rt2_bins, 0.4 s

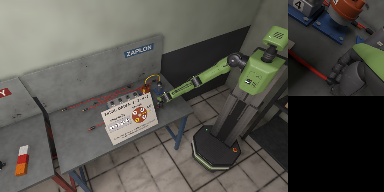R 435 -523 20, 1 11 -99, -38 -92 -10, 10, tips 13 33 124, 24 57 125, 7 58 125, -10 43 56. Base. Camera 1273 141 1348, -46 -48 -75, -72 70 -1

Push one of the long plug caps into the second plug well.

0 128 129 127 129 128 128 212 126 113 132 129 137 130 129 137 131 128 128 128 128 128 128
